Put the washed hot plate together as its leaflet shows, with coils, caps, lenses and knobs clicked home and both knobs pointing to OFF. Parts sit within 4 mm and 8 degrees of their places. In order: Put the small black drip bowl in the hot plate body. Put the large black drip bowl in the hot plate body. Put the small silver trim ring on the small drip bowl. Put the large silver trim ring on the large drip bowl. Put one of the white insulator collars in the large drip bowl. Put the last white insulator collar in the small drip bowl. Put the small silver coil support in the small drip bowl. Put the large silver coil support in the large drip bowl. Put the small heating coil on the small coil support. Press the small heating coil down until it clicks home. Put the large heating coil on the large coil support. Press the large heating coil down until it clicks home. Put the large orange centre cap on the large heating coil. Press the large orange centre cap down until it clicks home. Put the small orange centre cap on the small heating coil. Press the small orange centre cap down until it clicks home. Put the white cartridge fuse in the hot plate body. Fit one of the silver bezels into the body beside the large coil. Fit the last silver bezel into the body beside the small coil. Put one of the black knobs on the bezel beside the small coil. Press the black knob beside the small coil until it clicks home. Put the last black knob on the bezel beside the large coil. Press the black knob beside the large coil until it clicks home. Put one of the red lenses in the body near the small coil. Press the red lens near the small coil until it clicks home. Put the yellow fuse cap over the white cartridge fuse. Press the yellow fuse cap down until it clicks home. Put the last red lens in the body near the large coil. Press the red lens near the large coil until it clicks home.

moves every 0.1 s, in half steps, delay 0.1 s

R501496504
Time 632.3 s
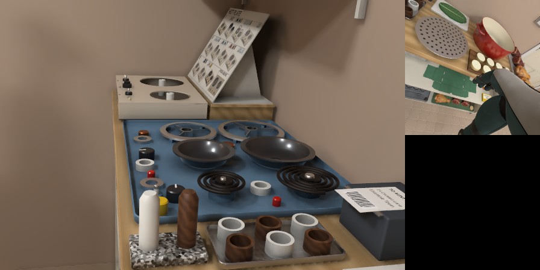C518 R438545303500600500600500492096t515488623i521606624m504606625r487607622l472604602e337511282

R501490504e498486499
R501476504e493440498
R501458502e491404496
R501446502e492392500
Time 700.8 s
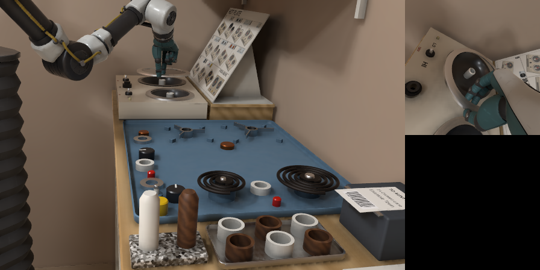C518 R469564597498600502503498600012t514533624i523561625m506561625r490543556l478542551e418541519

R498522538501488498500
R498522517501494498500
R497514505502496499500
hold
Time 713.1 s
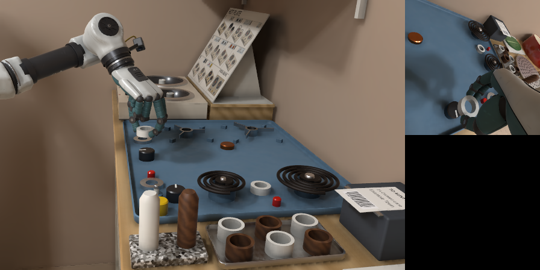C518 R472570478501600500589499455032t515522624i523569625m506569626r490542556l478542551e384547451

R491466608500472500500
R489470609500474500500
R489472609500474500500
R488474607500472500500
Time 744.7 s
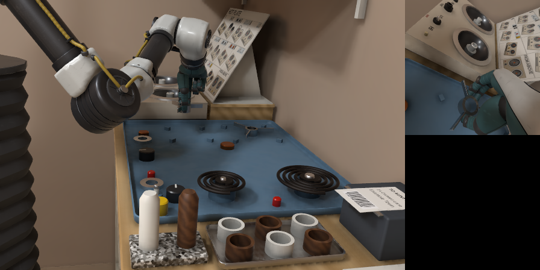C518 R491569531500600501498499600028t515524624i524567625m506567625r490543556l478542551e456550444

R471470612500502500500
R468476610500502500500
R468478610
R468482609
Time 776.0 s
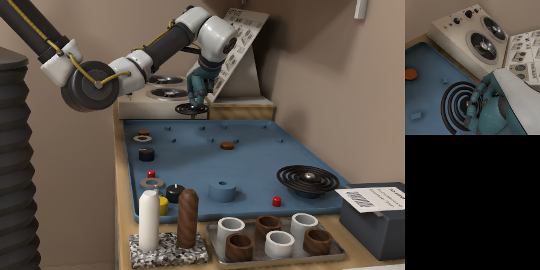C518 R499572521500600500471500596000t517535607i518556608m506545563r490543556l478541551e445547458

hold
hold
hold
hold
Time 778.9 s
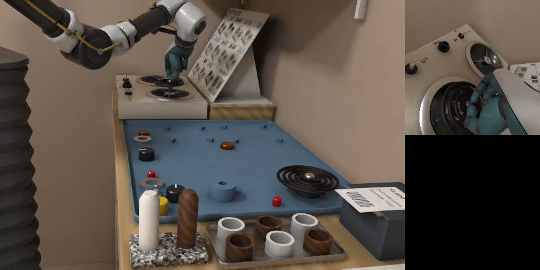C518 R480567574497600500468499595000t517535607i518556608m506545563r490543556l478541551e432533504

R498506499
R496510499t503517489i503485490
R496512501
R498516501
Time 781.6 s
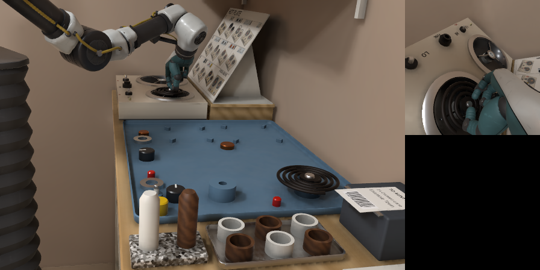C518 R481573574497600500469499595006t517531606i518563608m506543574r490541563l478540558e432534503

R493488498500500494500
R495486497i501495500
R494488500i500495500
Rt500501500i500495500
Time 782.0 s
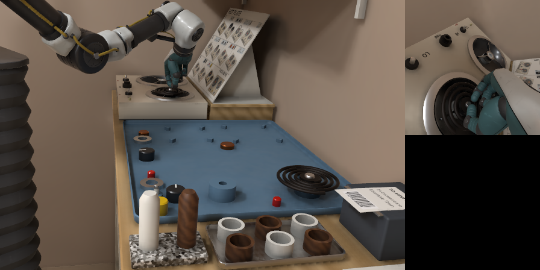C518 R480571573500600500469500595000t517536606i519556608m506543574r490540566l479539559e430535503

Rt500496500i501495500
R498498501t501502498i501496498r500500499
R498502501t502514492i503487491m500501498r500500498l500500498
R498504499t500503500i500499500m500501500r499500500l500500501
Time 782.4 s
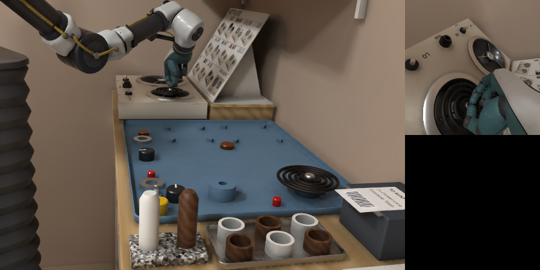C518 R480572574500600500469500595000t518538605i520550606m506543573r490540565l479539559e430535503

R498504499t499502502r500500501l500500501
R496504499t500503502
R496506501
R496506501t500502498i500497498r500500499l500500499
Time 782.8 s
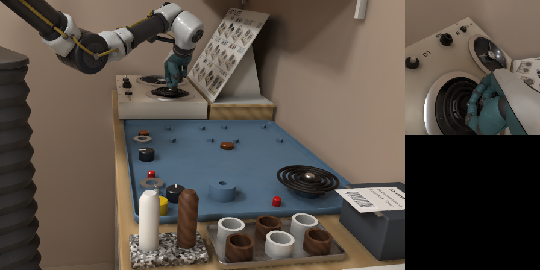C518 R480573573500600500469500595000t517540607i519552608m506544574r490540566l479539560e430536503

Rt501508495i501492495m500500498r500500498l500500498
Rt503520485i504481485m500500497r500500497l501500497
Rt506529475i506474475m500500497r500500497
Rt507530473i504475475m500500497r500500497l501501497
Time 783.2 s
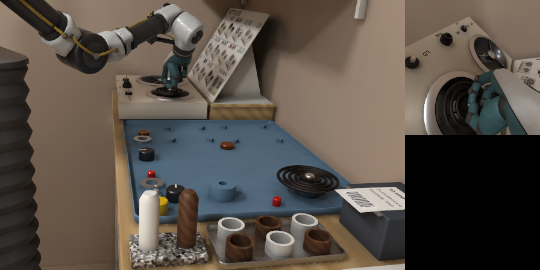C518 R480573574500600500469500595000t516542605i521550607m506544571r490540563l479539557e430536503

R498502499i506474473m500500497r500500497
R500510500t508527477i506476476m500500497r500500497l500500498
R500520500t506521484i504480483m500500497r500500497l500500498
R500530500i504480484m500500497r500501498
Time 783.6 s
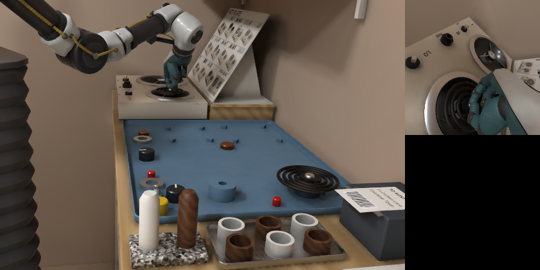C518 R480573574500600501469499595000t515542605i520550607m507544567r490540560l479540554e430535503

R500538500l500501499
R500542500t508526479i506477479l500501499
R500546500t509530473i507474473m500500499r499501499l500501499
Rm500501498r499501498l500501499
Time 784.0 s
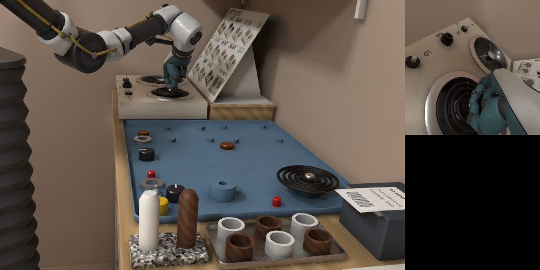C518 R480574574501600502469498595000t515542605i520550606m507544565r490541558l479541553e431535503

R500544500t509530474l500501498
R500532500i507473474r500501498
R500520500m500500499
R500508500r500501499
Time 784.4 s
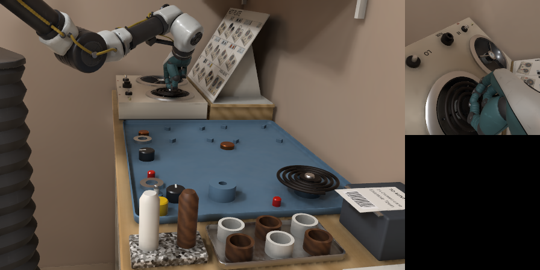C518 R480574573500600501468499595000t515543604i520551606m507545563r490542556l478542551e431535503

R500500500
R499498502
Rt508526477i506474476r500501500
Rt507521482i505477481m500500501l500500501
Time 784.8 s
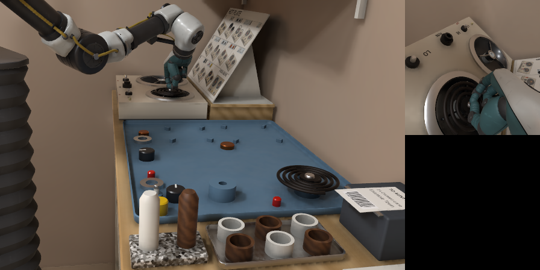C518 R480573574500600500469500595000t515544605i520551607m507545563r490543556l478542551e430536503

R498500499t507520483i505478482r500500501
Rt506519485i504480484m500500502
Rt505515489i503485489m500500499r500500499l501500500
Rt505514489m500501497r500501498l500501498
Rt505513489i504486489
Ri504487489m500501497r500501498
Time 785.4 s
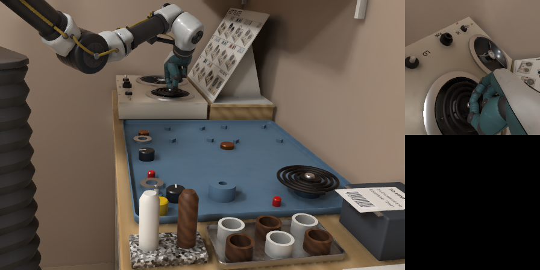C518 R480573574500600500469500595000t515543606i520551607m507546562r490543555l478542550e430536503

Rt505511491i504489491m500501498r499501498l500501498
Rt504509492i503491493
R498492499t503504495i502496496m500499501r500499501l500499501
R498484499t502497498i501504499m500497508r500498506l501497505
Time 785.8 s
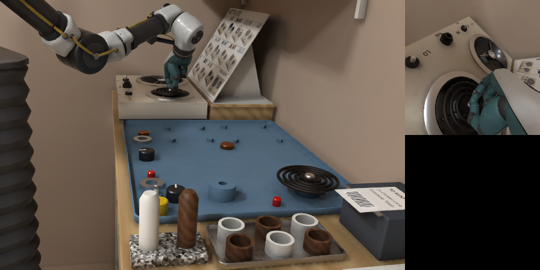C518 R480574574500600500469500595000t515542605i519550606m507547560r490544554l477543548e430536503

R500470494500502500500t501480501i499522502m500496511r500497507l502496509
R506462484500506500500i498523503m500499508r500498510l501498506
R522464459500516500500t500484502i498516502m500500506
R537472432500526500500t500495501i498504500m500501505l500500502
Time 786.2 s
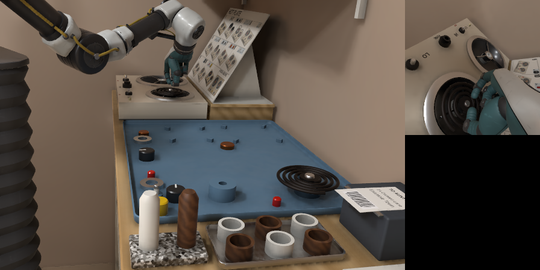C518 R481568571500600500471500596017t516524605i519571608m507543570r490540563l478539556e431537501

R550482409500532500500
R553490400500536500500t501501500i499498500
R555498398500536500500l500500502
R555500400500536500500t501502500
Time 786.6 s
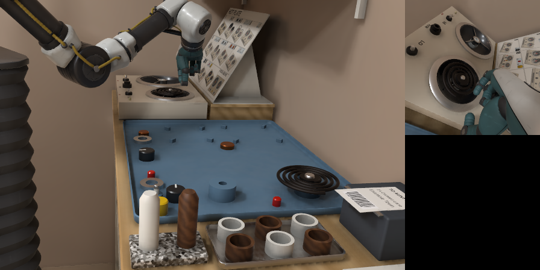C518 R492565553500600500494500600020t516522606i518571608m507544574r490540566l478539558e435545487

R555500400500536500500l501500501
R555500400500536500500
R555502398500536500500i500499500
R555502398498536501500t500501500i499499499
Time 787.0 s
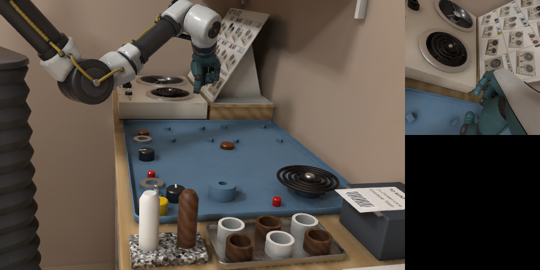C518 R504566533500600501519500598018t517524606i518570608m507544574r490541566l479539559e441549468

R555500398498536501500
R557500399499538498500
R555500400499536498500
R555500400500536500500
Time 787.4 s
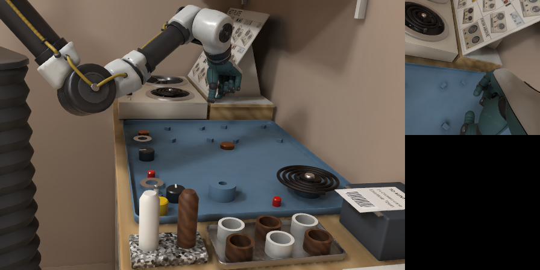C518 R518567510500600500546500589017t517525606i517569607m507544574r490541566l479539559e446547448

R555500400500536500500
R555500398500538500500
R555500398499536498500
R557500397499536498500
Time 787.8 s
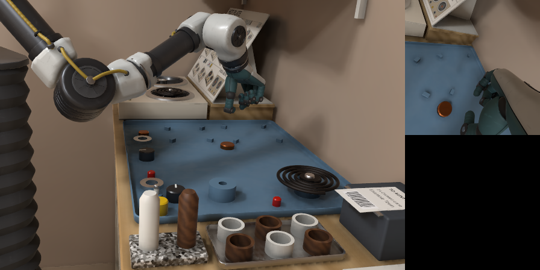C518 R528567492500600500565500576017t517525606i517570607m507544574r490541566l479539559e449541431

R555502400500536500500
R555500400500538500500
R555500400500536500500
R555500400498536499500
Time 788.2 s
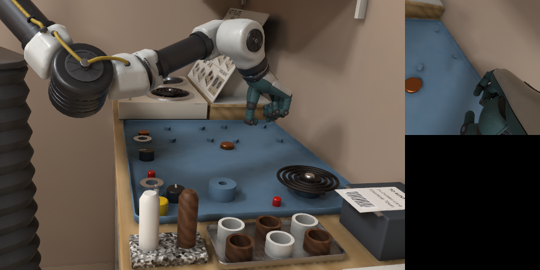C518 R540568472500600501582500557017t517525606i517570607m507544574r490541566l479539559e451534419

R555500400498536499500
R554502402499536498500
R553508406499534498500
R547518414500532500500
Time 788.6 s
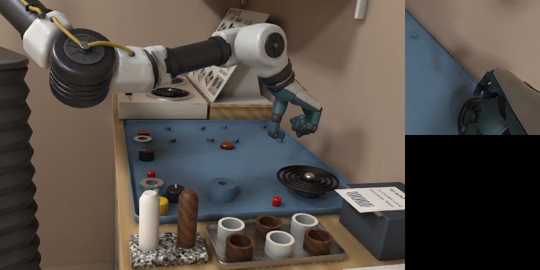C518 R552569452500600500594500535017t517525606i517570607m507544574r490541566l479539559e454529417

R532526441500524500500
R516530469498514499500
R504522491498506499500
hold
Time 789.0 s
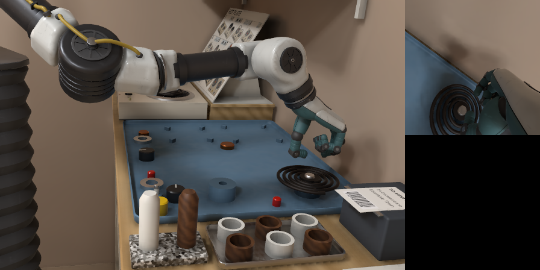C518 R559575441500600500598500521017t517525606i517570607m507544574r490541566l479539559e455529420

hold
R496496501
hold
R496502499
R494514500
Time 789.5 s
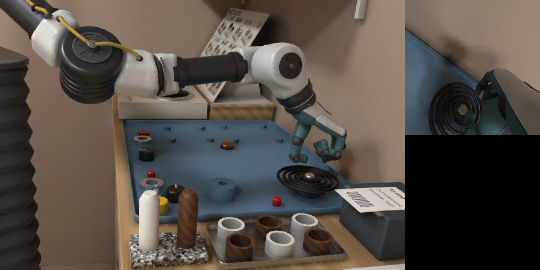C518 R559576441500600500598500521017t517525606i517570607m507544574r490541566l479539559e455529420

R494522500
R494524500
R496522501
R496518501
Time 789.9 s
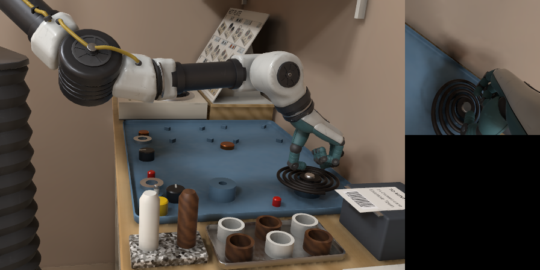C518 R558581441500600500598500521017t517525606i517570607m507544574r490541566l479539559e454531422

R498512501t500504500i500496500
R498506499
R496502501i500496500
Rt500502500i500496501
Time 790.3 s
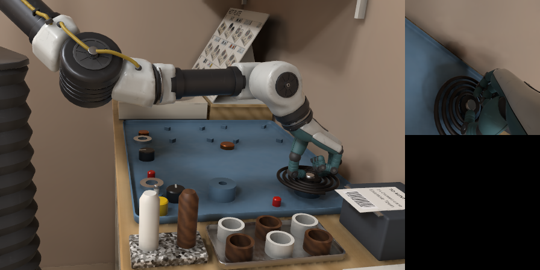C518 R558583440500600500598500521012t517528606i517566607m507544574r490541566l479539559e455532423

Rt500497500i501496501
Ri500496500
Ri501495500
Ri500495500
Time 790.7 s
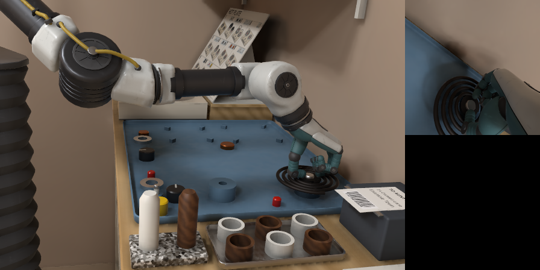C518 R558583441500600500598500521012t517526606i518562607m507544574r490541566l479539559e454532423

hold
Ri500495500
hold
Ri501495500
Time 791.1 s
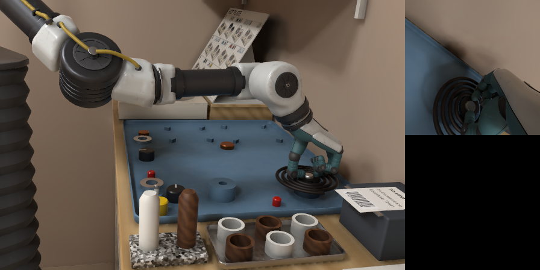C518 R558583441501600500598499521011t517525606i518558608m507544574r490541566l479539559e454532423

Ri500500501
Rt500504499i500497498m500500499r500500499
Ri500497498m500500498r500500498l500500498
Rt501504499m500500497
Ri501496498r500500498l500500498
R498500501i501495498m500500498
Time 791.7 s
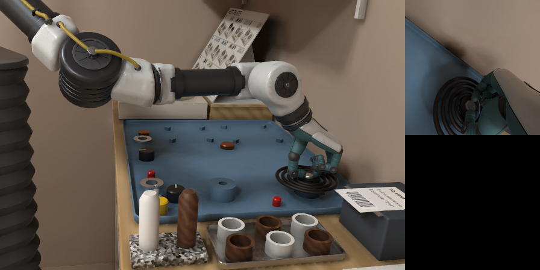C518 R558583441500600500598500521008t517527606i518558608m507544572r490540564l479539558e454532423

Ri501494497r500500498l500500499
Rt500503498i501493497m500500498
hold
Rt500505498i502492497m500500498r500501498l501501499
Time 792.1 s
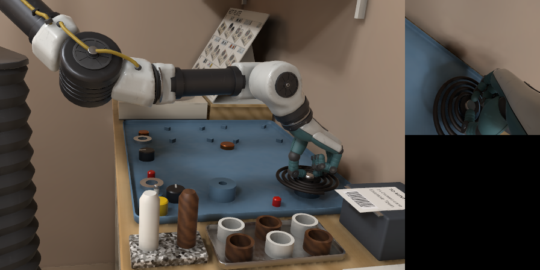C518 R558583440500600500598500521008t518528607i518558608m507544570r490540562l478539556e455532423

hold
R496494501t500506497i502491495m500500498l500501498
R496480501i501489494
R497462503
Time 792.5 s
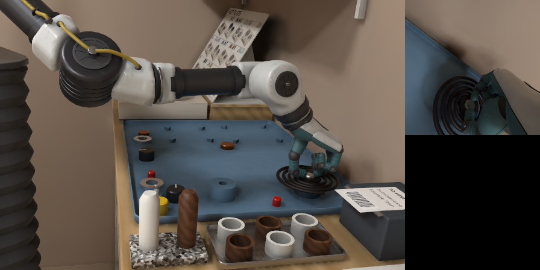C518 R558583440500600500598500521007t518529608i519559609m507544568r490541561l479541555e455532422

R495446505t499506495i501488493m500500499r500501499
R486442518500502500500t499507494i503487492r500501498l501500499
R472444543
R459448569500504500500t499508494i503486492m500500499
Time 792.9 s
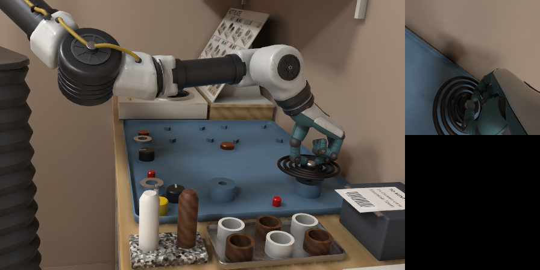C518 R557574443500600500598500520006t519530608i518558609m507544567r490542559l479541554e454530418

R450456589500506500500
R446466598500506500500t499509493i503485491m500501498r500500499l500500499
R445472602500504500500
R445476602500504500500t499511492i504484489r499501498l500501499
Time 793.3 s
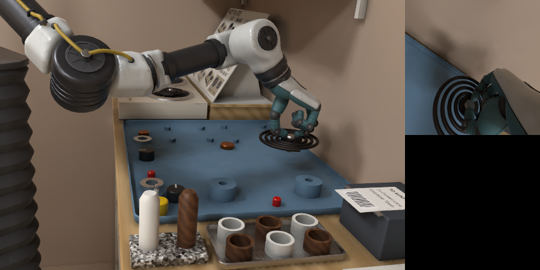C518 R547567460501600500599500517007t518530608i518558609m507545565r490542558l479541553e451536423

R444476605500504500500
R443476603500506500500
R445476602t499512491i504483488m500500498l500500499
R445476602501504502500
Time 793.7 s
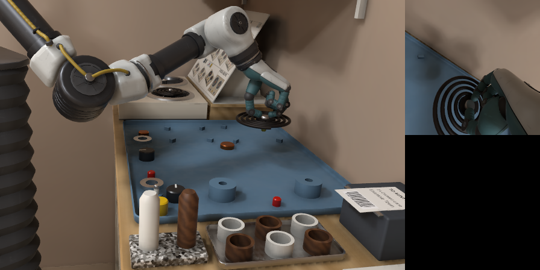C518 R536563480501600500599499513007t518530608i518558609m507545565r489543557l478542552e447546441

R444476605501504502500
R445476600500506500500
R447478594
R455480579500504500500
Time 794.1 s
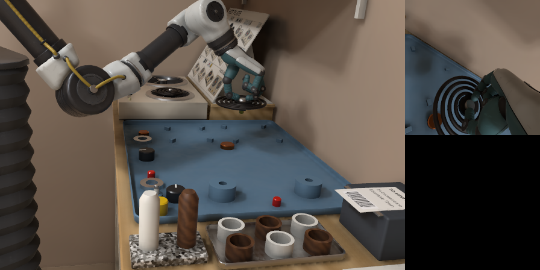C518 R525559501501600500600499510007t518530608i518559609m507545563r489543557l478542551e440550464

R465482562
R478488539
R488492518
hold
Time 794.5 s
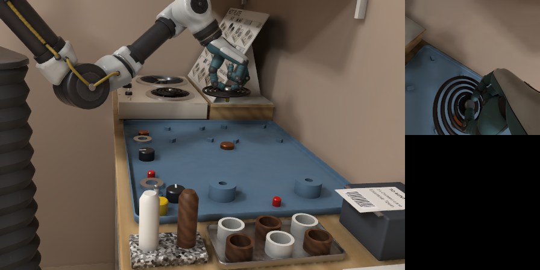C518 R519557512500600500600500508007t518530608i518559609m507545563r489543557l478542551e437550474

hold
hold
hold
B501506502
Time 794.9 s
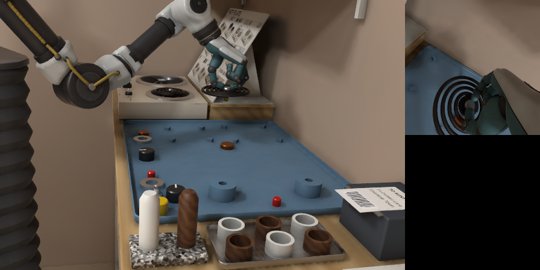C518 R519557512500600500600500508007t518530608i518559609m507545563r489543557l478542551e437550474

B503516506
B506529511
B508540515
B510550519
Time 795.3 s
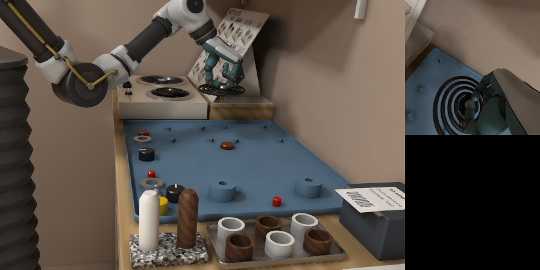C518 R514557522500600500599500511007t518530608i518559609m507545563r489543557l478542551e430550487

B511556521
Rt498512491i504483489r500500499 B512561523
B512562524
B512560523
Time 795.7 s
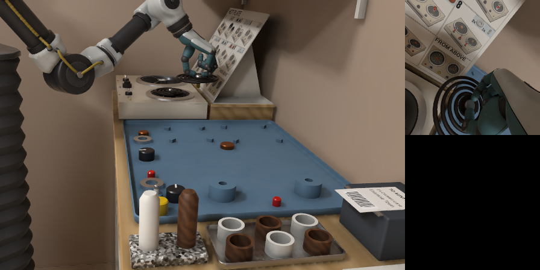C518 R497557555500600500598500517007t518530608i518559609m507545563r490543556l478542551e415550514

B511556521
B510550519
B508541516
B506530512
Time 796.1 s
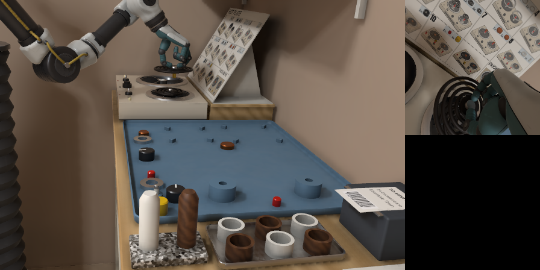C518 R477557587501600499597500524007t516530608i518559609m507545563r490543556l478542551e402550535

B504519507
hold
hold
hold
